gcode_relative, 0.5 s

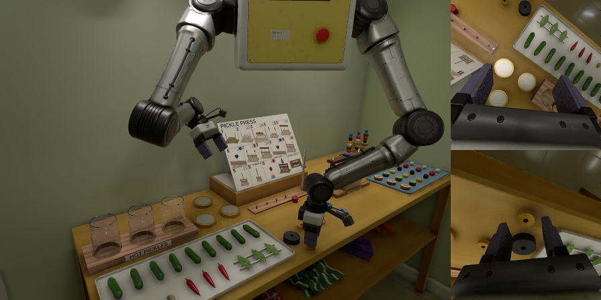R -110 -91 49, 0 0 -100, -87 48 0, 47. L 93 214 279, -35 -51 -79, -84 55 2, 94. Base. Camera -874 232 594, 95 -5 -31, -5 -100 0

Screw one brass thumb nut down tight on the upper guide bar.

T1 G91 G1 X0.0 Y-0.3 Z-29.2
